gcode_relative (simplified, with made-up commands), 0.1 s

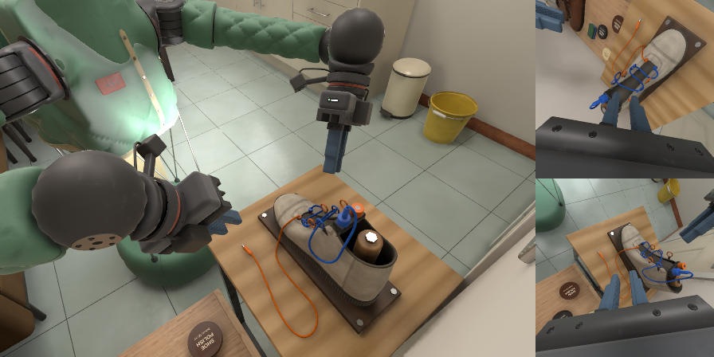R 701 -225 214, 12 58 -80, 52 66 55, 18. L 783 -31 216, 19 -56 -81, 3 83 -56, 18. Camera 905 -391 582, -40 55 -73, 83 56 -4

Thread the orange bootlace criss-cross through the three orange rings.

T1 G91 G1 X-1.3 Y5.5 Z-9.5 A-3.5 B-0.1 C2.1 S28.4
T2 G91 G1 X-2.1 Y6.4 Z-5.0 A-2.4 B3.3 C0.5 S18.4
